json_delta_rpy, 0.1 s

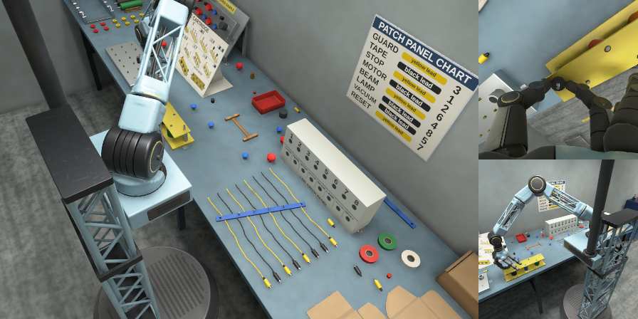R 407 658 108, 0 0 -100, -64 -77 0, 26, tips 0 -26 177, 30 124 157, 0 24 179, -30 124 157. Base. Camera -128 -698 1228, 41 51 -76, 82 -57 6

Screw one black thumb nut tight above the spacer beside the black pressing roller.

{"arm": {"position": {"x": 0.1, "y": -0.3, "z": -0.1}, "rotation": {"roll": 0.0, "pitch": -0.2, "yaw": -3.9}, "grip": 0.07, "thumb": {"thumb_x": 0.0, "thumb_y": 3.3, "thumb_z": -1.2}, "index": {"index_x": 0.0, "index_y": -1.8, "index_z": 1.2}, "middle": {"middle_x": 0.0, "middle_y": -2.9, "middle_z": -1.7}, "ring": {"ring_x": 0.0, "ring_y": -2.0, "ring_z": 2.0}}}
